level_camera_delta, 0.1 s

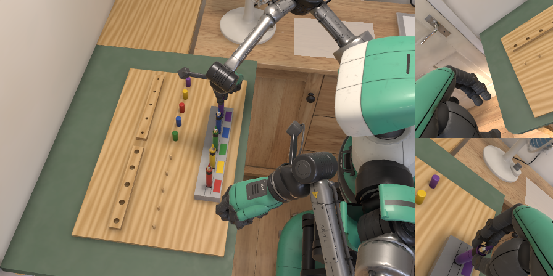R 39 1005 901, -1 100 0, 20 0 98, 6, tips 15 36 124, 25 57 126, 6 57 125, -10 41 58, -22 40 53. L 75 841 443, 1 100 1, 100 -1 -1, 42, tips 15 -18 124, 23 -75 125, 6 -75 125, -10 -40 66, -21 -39 59. Base. Camera 1121, 0 80 60, 100 0 0

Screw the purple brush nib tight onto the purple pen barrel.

R500499501500551500494t503520492i496488495m500492496r500501498l500501498 L500500500t500501500i500500500m500500500r500500500l500500500 B500500500
